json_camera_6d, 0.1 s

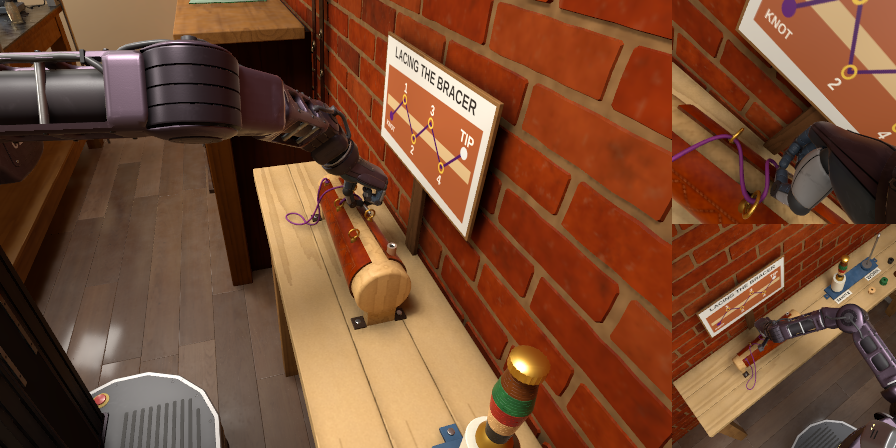R 54 -30 789, -1 80 60, 97 -15 21, 0, tips 15 31 90, 16 44 92, 6 37 55, -9 35 49, -18 34 44. Base. Camera 568, 1 -80 -60
{"arm": {"position": [0.054, -0.030, 0.789], "rotation": [-0.256, -0.579, 0.775, 0.967, -0.145, 0.210], "gripper": 0.000, "thumb": [0.015, 0.031, 0.090], "index": [0.016, 0.044, 0.092], "middle": [0.006, 0.037, 0.055], "ring": [-0.009, 0.035, 0.049], "little": [-0.018, 0.034, 0.044]}, "base": [0.000, 0.000, 0.000]}

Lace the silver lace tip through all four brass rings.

{"arm": {"position": [0.055, -0.029, 0.787], "rotation": [-0.264, -0.578, 0.772, 0.964, -0.150, 0.218], "gripper": 0.000, "thumb": [0.015, 0.034, 0.089], "index": [0.017, 0.039, 0.089], "middle": [0.006, 0.037, 0.055], "ring": [-0.009, 0.035, 0.048], "little": [-0.018, 0.034, 0.044]}, "base": [0.000, 0.000, 0.000]}
